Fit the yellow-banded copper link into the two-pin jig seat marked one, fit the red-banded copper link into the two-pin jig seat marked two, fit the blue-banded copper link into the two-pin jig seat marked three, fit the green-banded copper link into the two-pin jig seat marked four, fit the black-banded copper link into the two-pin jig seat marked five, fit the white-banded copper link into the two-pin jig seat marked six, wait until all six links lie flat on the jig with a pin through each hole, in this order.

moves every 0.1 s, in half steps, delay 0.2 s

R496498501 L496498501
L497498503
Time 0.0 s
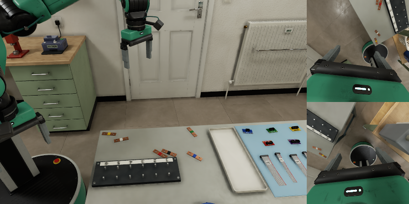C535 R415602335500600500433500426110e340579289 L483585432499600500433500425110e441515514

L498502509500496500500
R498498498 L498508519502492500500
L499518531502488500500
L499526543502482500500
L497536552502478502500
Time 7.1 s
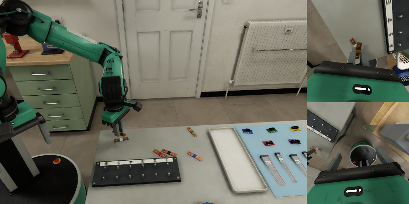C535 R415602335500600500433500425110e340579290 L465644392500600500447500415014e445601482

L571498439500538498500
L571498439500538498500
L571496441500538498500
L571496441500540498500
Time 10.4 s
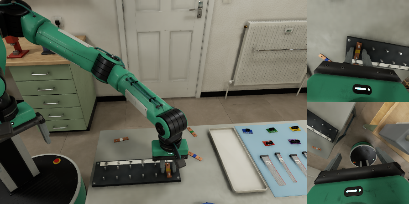C535 R415602335500600500433500426110e340579290 L508653357499600501400499495026e452588430

hold
L497476503500484500500
L493456508500468500497e509486512
L487452523500460498500
L478466542500460500500
L477482552500460500500
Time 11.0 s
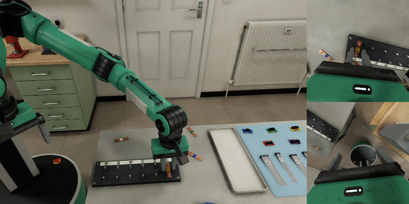C535 R415602334500600500433500425110e340579290 L508647358499600501402500481023e453587435

L475490553500460500500
L473498553500460502500
L473502553500460502500
L475508553500460500500
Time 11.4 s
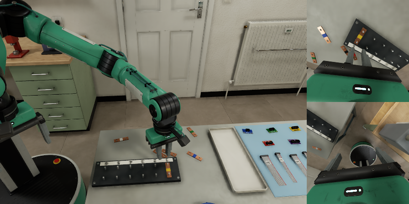C535 R415602335500600500433500426110e340579290 L503644368500600500412500453023e454592449

L476514550500460500500
L483520536500460500500
L488524519500462502500
L493516508500476502500
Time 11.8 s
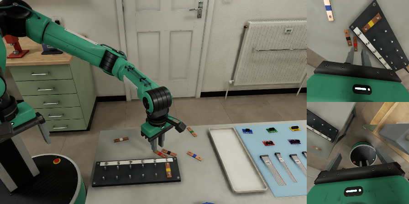C535 R415602335500600500433500425110e340579290 L499647379500600500429500429023e452596460

L497506503500492500500
L498496500
hold
hold
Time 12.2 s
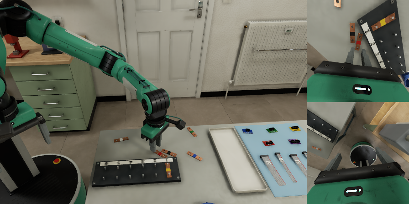C535 R415602335500600500433500426110e340579290 L498650380499600500440500420023e451598461

hold
L500512500
L500526500
L498528500
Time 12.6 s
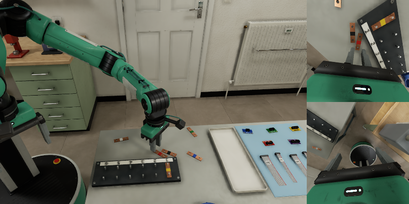C535 R415602335500600500433500425110e340579290 L498650380499600500440500420023e451598461

L498520500500500498497
L496510501500500498497
L496504499
hold
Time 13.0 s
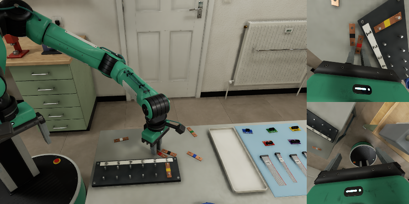C535 R415602335500600500433500425110e340579290 L498656380500600500440500420020e450600461

L498500498500500500480
hold
hold
L498500500
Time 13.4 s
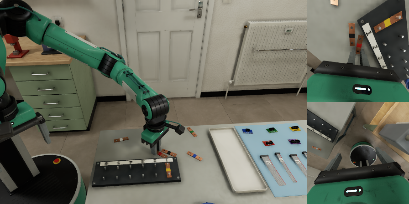C535 R415602335500600500433500426110e340579290 L498656380500600500440500420015e450600460

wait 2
L498478500
L498456500500504500500
L498440498500516500500
L496442493500530500500e517470492
L496448480500538500500
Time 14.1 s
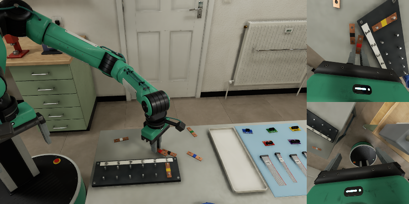C535 R415602335500600500433500425110e340579290 L498649380500600500436500423015e451597461

L495460466500540500500
L494474454500540500500
L495486450500540500500
L495498448500540500500
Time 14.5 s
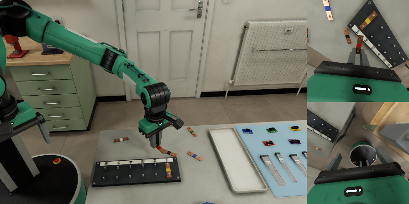C535 R415602335500600500433500426110e340579290 L498641374500600500417500444015e454592456

L495508450500540498500
L494520456500540498500
L495532468500540498500
L496532482500538500500
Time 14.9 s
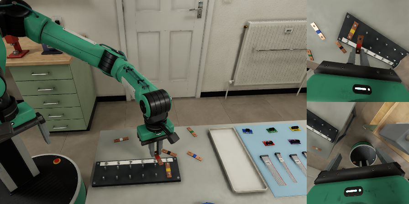C535 R415602335500600500433500425110e340579290 L497643364500600500404500470015e454591446

L496524493500536500500
L498510498500524498500
hold
hold
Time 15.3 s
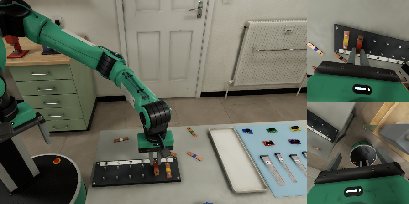C535 R415602335500600500433500425110e340579290 L497648361500600500400500494015e453592444

L498500502
L498502502500500500500
L498504500
L496504501
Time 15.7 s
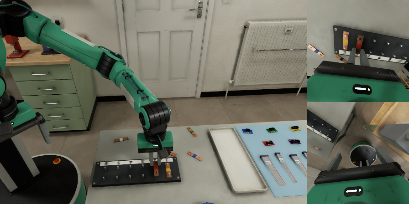C535 R415602335500600500433500426110e340579290 L497649361500600500400500495015e453592444

L496506501
L498508500
L498512500
L498512500
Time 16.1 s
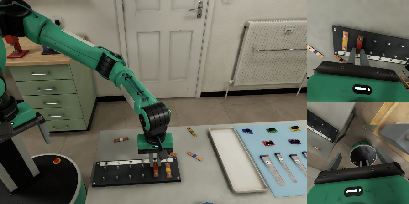C535 R415602335500600500433500426110e340579290 L497651361500600500400500495015e452593444

L498508500
hold
hold
L498498500500500500515
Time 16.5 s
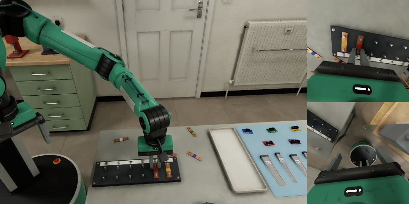C535 R415602335500600500433500426110e340579290 L497653361500600500400500495015e452593443

L498498500500500500511
hold
hold
hold
hold
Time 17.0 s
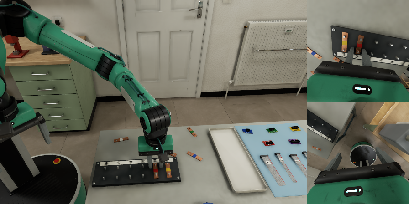C535 R415602335500600500433500425110e340579290 L497653361500600500400500495026e452593443

L500476500498484498510
L509456502493468495500
L537452510490462494500
L564466523491460496500
L582480527491460496500
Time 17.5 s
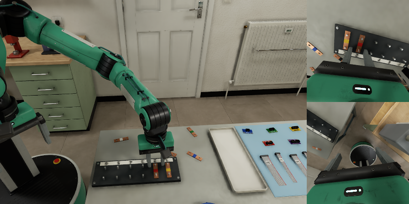C535 R415602335500600500433500426110e340579290 L499647362502600497402502481036e453592446

L584490529491460496500
L586494528491460496500
L585498531490460494500
L580506527492462493500
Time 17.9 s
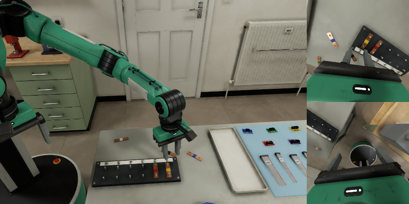C535 R415602335500600500433500426110e340579290 L516644367506599492412502453036e455589444

L573514525492460493500
L551520517492460493500
L527520510492464493500
L509512504495476495500
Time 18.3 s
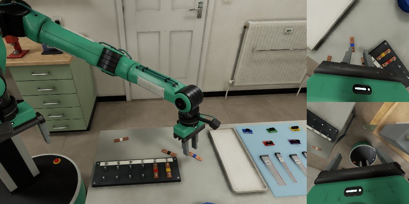C535 R415602335500600500433500426110e340579290 L533647373512599489429501430036e455586440

L500502502e501496494
hold
hold
L498512498
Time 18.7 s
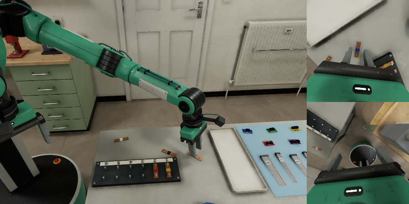C535 R415602335500600500433500425110e340579290 L535649373516598488439500420036e455586440

L498526500500500500494
L496528501
L496518501500500500485
L496508499
